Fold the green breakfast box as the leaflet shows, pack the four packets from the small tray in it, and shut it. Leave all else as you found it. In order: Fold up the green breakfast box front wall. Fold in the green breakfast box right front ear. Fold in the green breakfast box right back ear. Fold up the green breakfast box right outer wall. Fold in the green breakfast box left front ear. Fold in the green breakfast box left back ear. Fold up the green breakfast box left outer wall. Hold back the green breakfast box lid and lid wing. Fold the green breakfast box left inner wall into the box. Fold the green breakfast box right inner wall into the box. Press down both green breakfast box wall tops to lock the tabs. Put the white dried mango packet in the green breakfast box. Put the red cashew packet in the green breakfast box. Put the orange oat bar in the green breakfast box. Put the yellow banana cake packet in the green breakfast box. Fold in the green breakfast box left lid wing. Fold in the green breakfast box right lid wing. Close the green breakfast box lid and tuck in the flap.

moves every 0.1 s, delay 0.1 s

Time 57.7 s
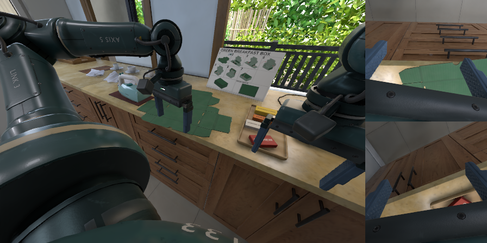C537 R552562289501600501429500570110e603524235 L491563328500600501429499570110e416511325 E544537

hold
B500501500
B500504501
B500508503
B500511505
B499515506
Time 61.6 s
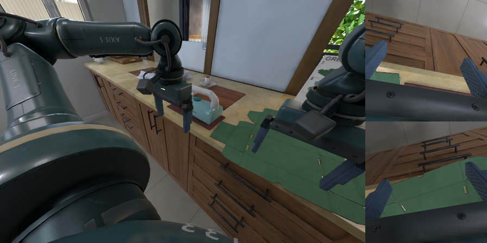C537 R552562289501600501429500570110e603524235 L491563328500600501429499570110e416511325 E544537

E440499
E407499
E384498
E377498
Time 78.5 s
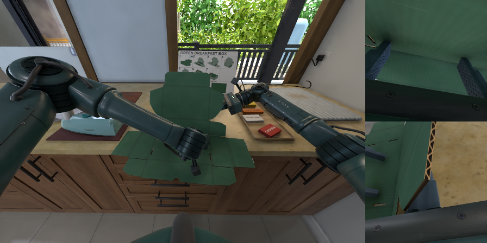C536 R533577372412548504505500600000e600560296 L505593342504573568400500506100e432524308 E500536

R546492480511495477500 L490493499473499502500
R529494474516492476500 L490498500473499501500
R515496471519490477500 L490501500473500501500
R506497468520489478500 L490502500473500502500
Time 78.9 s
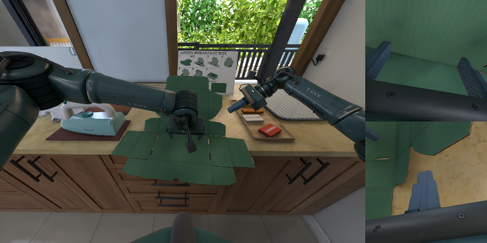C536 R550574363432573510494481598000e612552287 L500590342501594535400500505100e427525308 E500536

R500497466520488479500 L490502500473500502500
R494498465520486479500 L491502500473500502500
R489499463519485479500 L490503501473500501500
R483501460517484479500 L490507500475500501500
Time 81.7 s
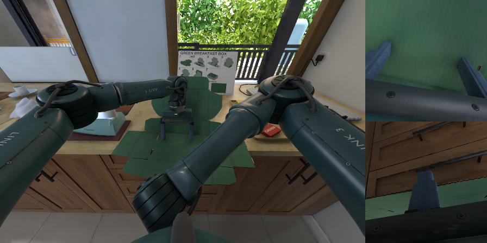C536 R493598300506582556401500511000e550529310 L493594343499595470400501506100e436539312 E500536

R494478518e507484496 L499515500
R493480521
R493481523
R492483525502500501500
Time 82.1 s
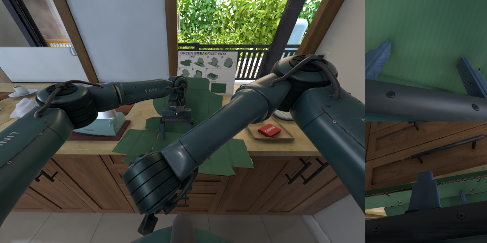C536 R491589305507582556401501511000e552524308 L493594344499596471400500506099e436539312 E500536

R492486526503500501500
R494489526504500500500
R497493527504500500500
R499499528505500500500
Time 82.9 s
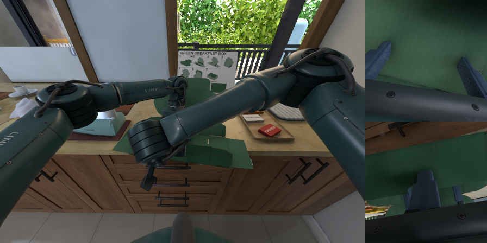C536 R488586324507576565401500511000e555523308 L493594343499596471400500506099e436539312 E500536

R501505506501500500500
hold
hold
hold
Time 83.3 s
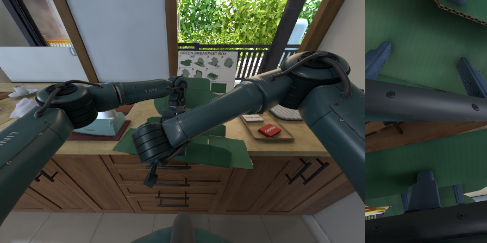C536 R488587326507575566401500511000e555524308 L493594343499596471400500506099e436539312 E500536

R507496484491502507500
R514492466483503513500
R523498461481502515500
R530508464483500514500
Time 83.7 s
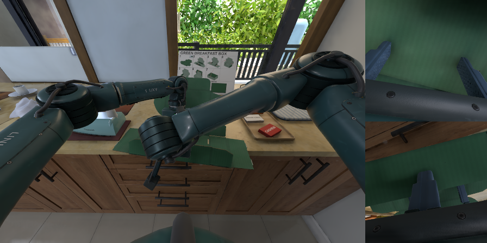C536 R492584316499584554402490514000e567525308 L493594343499596471400500506099e436539312 E500536

R537512471485498513500 L500515497503500501500
R541511478487497511500 L500515497507500500500
R544509484489497509500 L500515497509500500500
R545508489490497508500 L500514497509500500500
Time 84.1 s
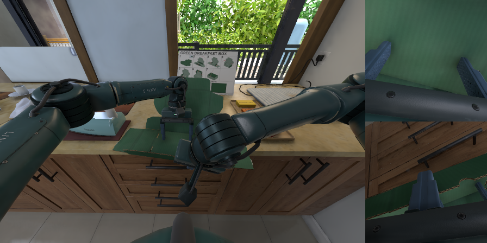C536 R508588305481592535404475514000e596535299 L493595343499598478400500506099e432537311 E500536

R546508491491497508500 L500514497509500500500
R535506495493498506500 L500514497508500500500e491496498
R517503499 L500513497505500501500
R504501501498500500500
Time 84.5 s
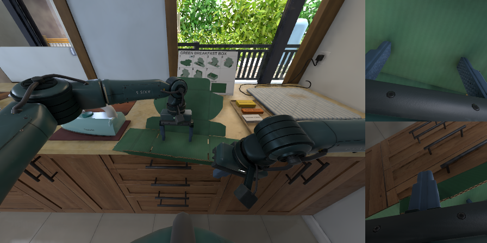C536 R525591301471592524407467514000e616541282 L493595343500600493400500506099e428533310 E500536

hold
hold
hold
hold
R500501502
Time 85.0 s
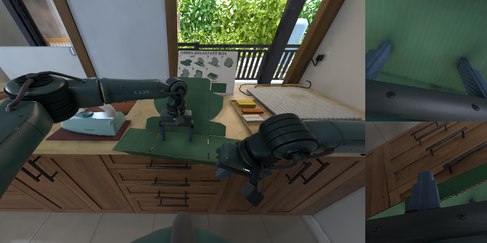C536 R525591301471593523407467514000e616541282 L493595343500600494400500506099e428533310 E500536

R500502503
hold
hold
hold
R510501506495497503500
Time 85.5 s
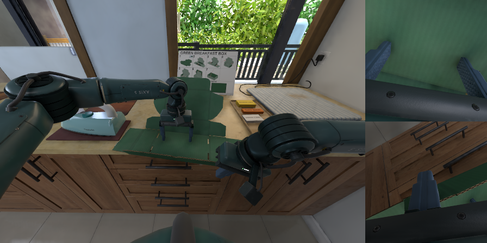C536 R525591302471593523407467515000e616541282 L493595343500600494400500506099e428533310 E500536

R519502512489494506500
R520498517489494506500
R514493522491496504500
R505491525495499502500e496494505
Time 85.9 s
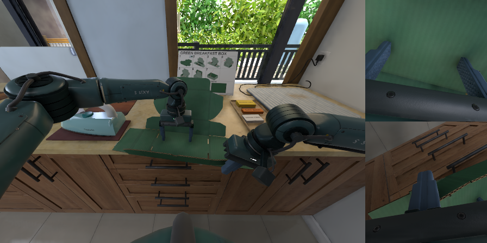C536 R531590307464593509408463512000e622544275 L493595343500600494400500506099e428533310 E500536

R498490527498502501500e490492513
R490490526499504500500
R483492524500506500500
R477496519500507500500
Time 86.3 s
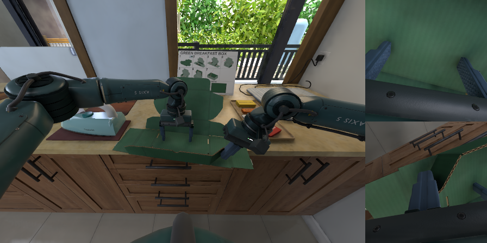C536 R529586318463593506409462517000e616541282 L493595343500600494400500506099e428533310 E500536

R474500513500507500500
R473503507501505500500
R473505501
R480506498500501500500
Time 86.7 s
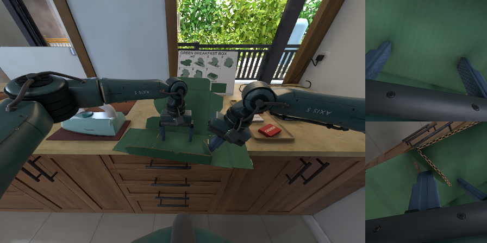C536 R518586322464593510411462524000e608540291 L493595343500600494400500506099e428533310 E500536

R493503497
R519494498500499502500
R542485501501499504500
R551480508502500508500
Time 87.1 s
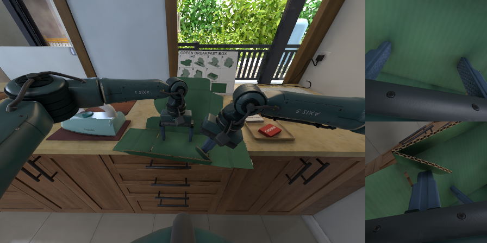C536 R521585321462592510411461524000e614541285 L493595343500600494400500506099e428533310 E500536

R549480518503502512500e535505453
R544487531503503513500
R538496541504503513500
R532507548504502512500
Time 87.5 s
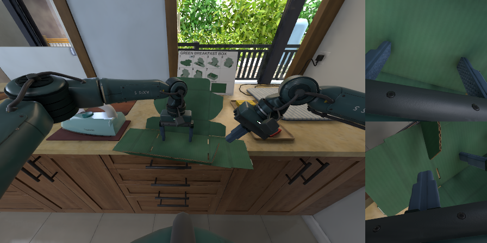C536 R540578330447584516420445524000e624544270 L493595343500600494400500506099e428533310 E500536

R527515551504501511500
R519523551503499510500
R509529547502498508500
R485529534502498505500
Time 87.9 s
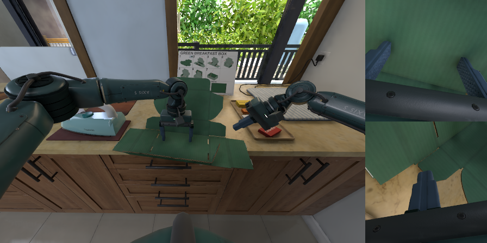C536 R551585351434573519430432521000e621551275 L493595343500600494400500506099e428533310 E500536

R465524518e482508525
R469510497500502497500
R483495482499505492500
R487488477499507489500
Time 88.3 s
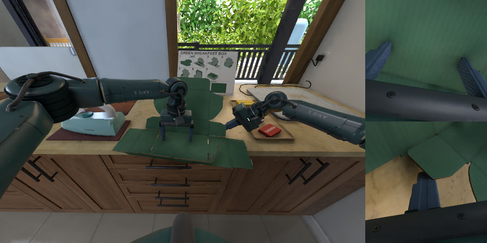C536 R541591356435573521431431521000e618551280 L493595343500600494400500506099e428533310 E500536

R483488481499509486500
R478488485498509484500
R475490490497507483500
R473495494496502485500 L500513497498500501500
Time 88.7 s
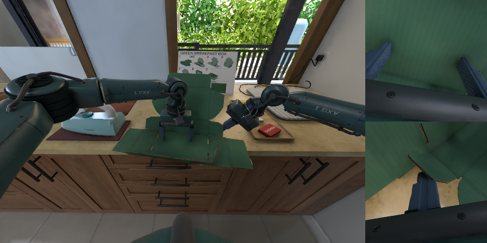C536 R535584348454585527421447532000e615542284 L493595343500600494400500506099e428533310 E500536

R469498497494497489500
R470503503492490494500
R472507507491486498500e469498525
R480508507494490500500
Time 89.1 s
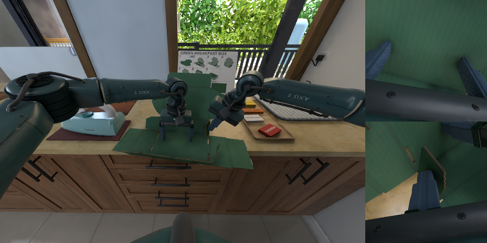C536 R523584348465592515412462529000e602539296 L493595343500600494400500506099e428533310 E500536

R490505506
R497503504
hold
R500501501
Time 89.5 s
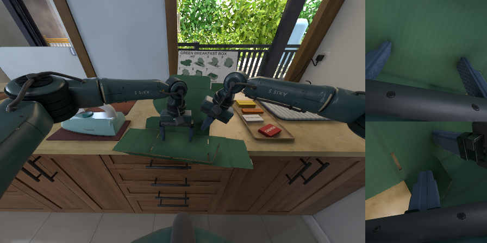C536 R518586350464593510411462525000e599539298 L493595343500600494400500506099e428533310 E500536

hold
R504500501501501500500
R523492499507510501500
R543483494511519502500
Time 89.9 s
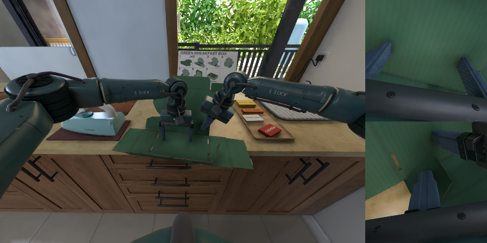C536 R520585349464592513411462526000e603538295 L493595343500600494400500506099e428533310 E500536

R547481479508515506500
R540485465502506509500
R532490454497498509500
R526495448496494508500
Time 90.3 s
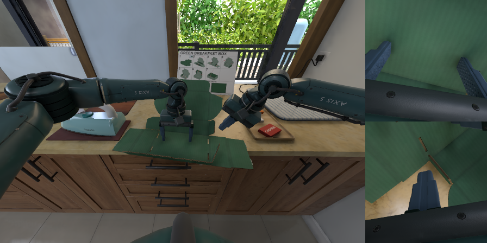C536 R539578338459587528421451537000e622540274 L493595343500600494400500506099e428533310 E500536

R520503444497491506500
R515511443498489503500 L500512497498500500500
R512522445498489501500 L500507497498499496500
R509532453498490500500 L500503497498499492500
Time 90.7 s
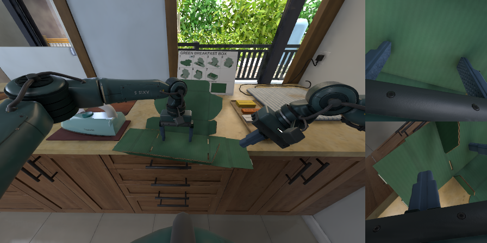C536 R547580314450584520421446528000e631545251 L493595343501600494400501506100e427533310 E500536

R505545472499493500500 L500503497
R501551493 L500504498
R503536510499498500500 L500505498499499498500
R505513518499498499500
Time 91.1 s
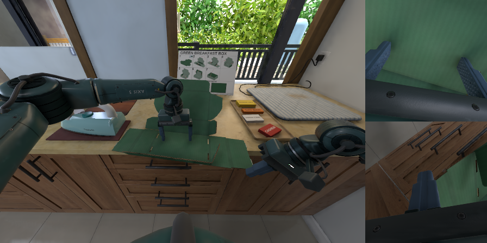C536 R549599305448584514419446522000e632548246 L493594343506600493400506506100e424534309 E500536

R506502518500496499500 L500505497
R506500517500494500500e498497512 L500506496e497504500
R507500516500494500500 L500506495
R507500516500494500500 L500506495
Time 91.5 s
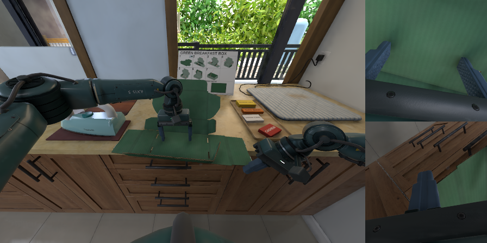C536 R552600312448585510417447517000e631548251 L492594342506600493400507506100e424534309 E500536

R505501513500494500500
R503500510500496500500 L500506496
R502500506500498500500
hold
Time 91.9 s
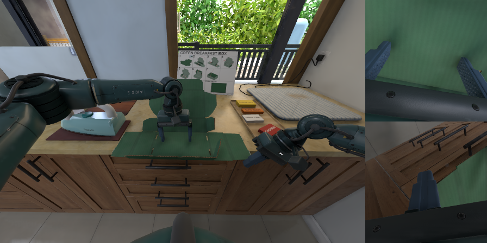C536 R554600317447585506416447511000e630548255 L492594341506600493400507506100e423534309 E500536

hold
hold
L500505498
hold
hold
R500500500
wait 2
R507504497502514508500 L500511498499500503500
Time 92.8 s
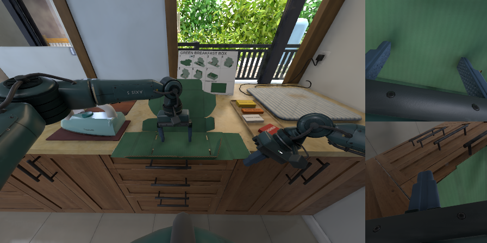C536 R554599317447585506416447511000e630548255 L492594341507600493400507506100e423534309 E500536

R513507495505527516500 L500515498499500507500
R516508499507532518500 L500515498500500506500
R513508507508532516500
R504505512507525512500
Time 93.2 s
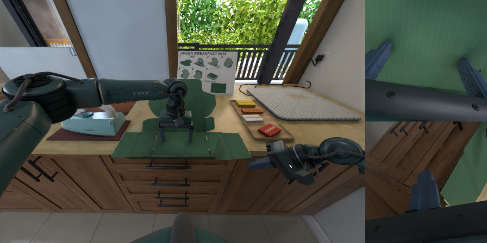C536 R559603318438568539442427536000e633548234 L493595342500600494400500506099e427533310 E500536

R495497513505516508500
R492481512501503503500
R494466510499492499500
R493461513498486497500
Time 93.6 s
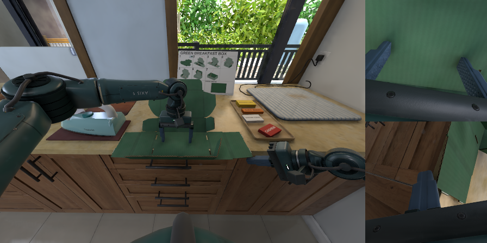C536 R557595322438563546450422538000e633548235 L493595342500600494400500506099e427533310 E500536

R491462518498484497500
R487465521498483496500
R484468521497483493500e491491550 Le501505501
R480471521496483491500
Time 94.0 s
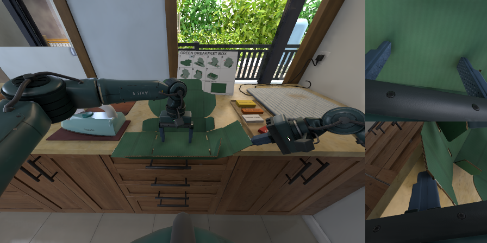C536 R552580329434569528436428527000e631547251 L493595342500600494400500506099e427533310 E500536

R477472520496483489500
R473477517497483488500
R469480514497484486500
R466484510498486486500
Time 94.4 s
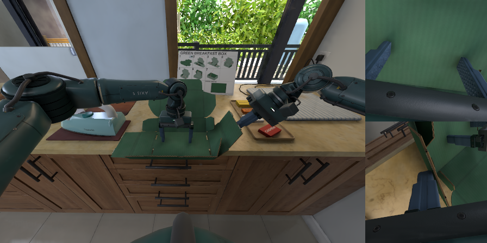C536 R541569336443582508419443512000e621539275 L493595342500600494400500506099e427533310 E500536

R463487506499488486500
R461493504499493486500e463476535
R460499503499497487500
R460507502500499491500
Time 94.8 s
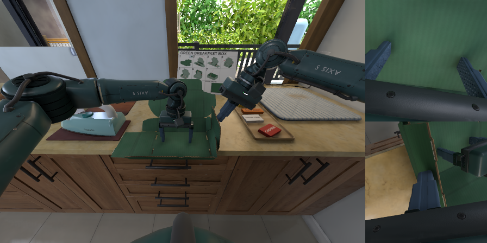C536 R525565337461592501408461502000e605530292 L493595342500600494400500506099e427533310 E500536

R463512502500500495500
R477510502
R491505502500500500500
hold
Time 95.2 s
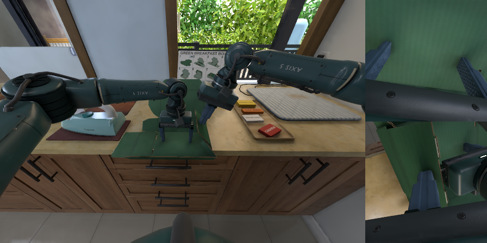C536 R514569337466594501406466502000e596528297 L493595342500600494400500506099e427533310 E500536

R500501501
R503500501
R518494501500500502500
R535489501500500504500
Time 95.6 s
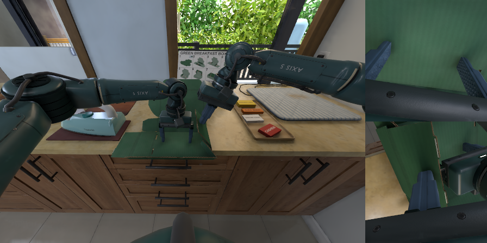C536 R517567337465594501406465502000e599529296 L493595341500600494400500506099e427533310 E500536

R544491500500500505500e532505476
R545497500499500505500e530507475
R545502500499500504500
R546505501
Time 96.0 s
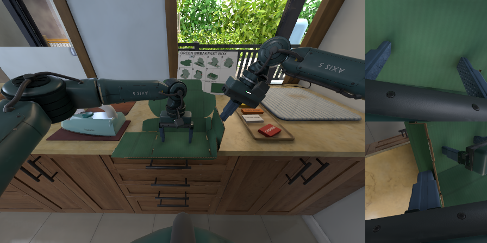C536 R536565337458591501409458502000e612532285 L493595342500600494400500506099e427533310 E500536

R547504500500500498500
R542501500500500494540 L499509498498500501460
R514491501500500488540 L498489498498500501460
R482481503499500483540e474473523 L496466498499500501460
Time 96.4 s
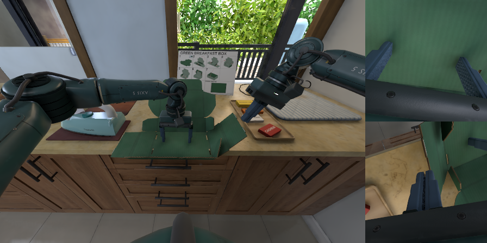C536 R551564336465594501406465502010e616533279 L492593341499600492400500506085e426533310 E500536

R459483502499500484540e462470532 L491450494501500499460
R451493501500500487540e459476531 L485451485502499497460
R450502502500500490540 L478464474504498496460
R449504503500500492540 L471476465505498494460
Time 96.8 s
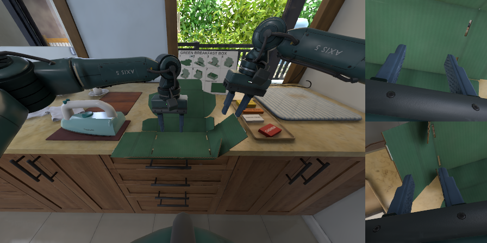C536 R532560337485599500401485502046e599522293 L486574334503600496400503505049e417523304 E500536

R449507502500500493540 L467486460506498493460
R451512502500500493540 L467491458506498492460e445498467
R455521502500500494536 L467495458506498492500
R461530502500500495500 L467500458505498492500
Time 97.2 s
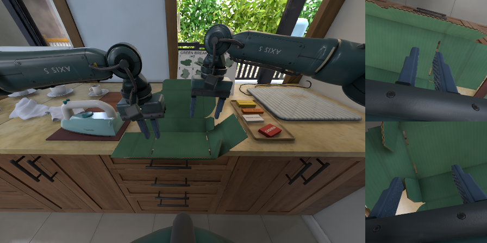C536 R511566338496600500400496502082e580520302 L472570317514599506401514503013e393523291 E500536

R474541502500500496500 L470512460503498490500
R486548503e487517509 L474524466503499488500
R495552502e496520507 L482539483503499489500
R498550501e499522506 L490546498503499491500
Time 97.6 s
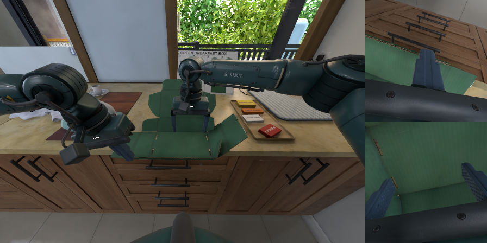C536 R504585339500600500400500502100e572528307 L461580304529595512404529502000e374534272 E500536

R500541501 L496531503
R500529500 L498511501500500498500
R500514499 L500501500
R501511499
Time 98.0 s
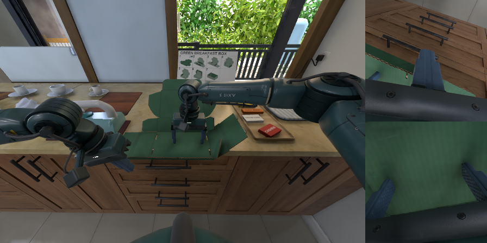C536 R503596340500600501400500502100e572533309 L459588305534593514406534502000e372539269 E500536

hold
hold
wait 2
L500500503
hold
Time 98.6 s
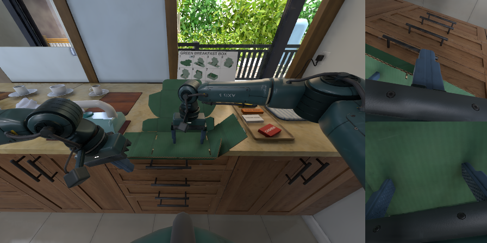C536 R503596340500600501400500502100e572532309 L460588305534593514406534502000e372539269 E500536

hold
hold
L499507510500500499500
L497513520500500498500
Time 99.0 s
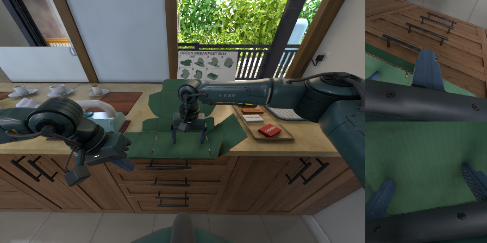C536 R503596340500600501400500502100e572532309 L459588306534593514406534502000e372540270 E500536

L494511524499500497500
L493504524497501498500
L495496525495501499500e508494512
L499492525494502500500e512491518
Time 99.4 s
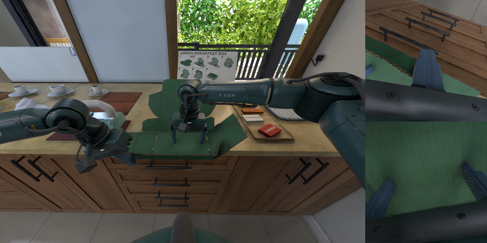C536 R503596340500600501400500502100e572532309 L457591315537592510407537502000e373540272 E500536

L505489524494502501500e514492522
L511489521494501500500
L517491518496498500500
L521493516498495500500
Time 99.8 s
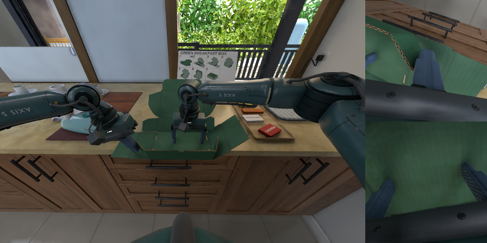C536 R503596340500600501400500502100e572532309 L460586324537593501407537500000e380537282 E500536

L524496512500494500500
L525500507501494500500
L518501503
L507499501
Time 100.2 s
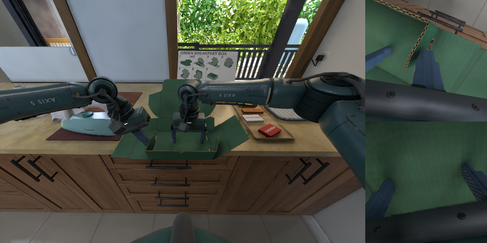C536 R503596340500600501400500502100e572532309 L470585328537593504407537492000e386535289 E500536

L483491502500500499500
L464482507500501499500
L462478523499501503500e494492491
L471480540499501508500
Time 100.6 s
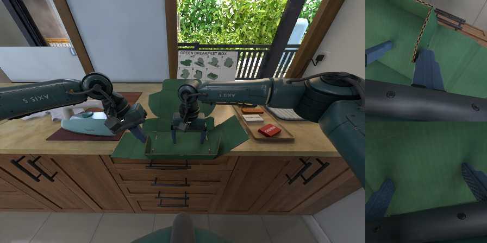C536 R504596340500600501400500502100e572533309 L461579330537593504407537493000e382534284 E500536

L482488552499501509500
L489497557499501508500
L494505558499501506500
L497510558499501505500
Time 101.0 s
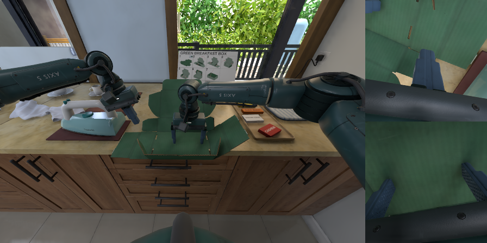C536 R503596340500600501400500502100e572532309 L454574352527596502404527494000e395532295 E500536

L499517556499501504500e547503531
L501525550499501503500
L503539531498501499500
L505549510498501496500
